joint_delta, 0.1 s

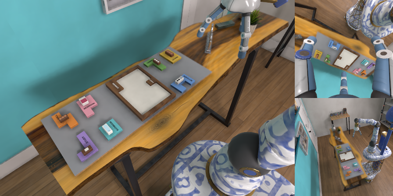R joints -28 -17 -47 93 -12 98 -110, 301 -174 338, 0 0 -100, 0 100 0, 142, tips 0 -82 147, 71 41 147, -71 41 147. Torso joints 590. Base. Camera 80 332 658, 49 -41 -77, -66 -75 -2

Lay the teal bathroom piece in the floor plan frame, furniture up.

R501496501501498501500500 B518507504
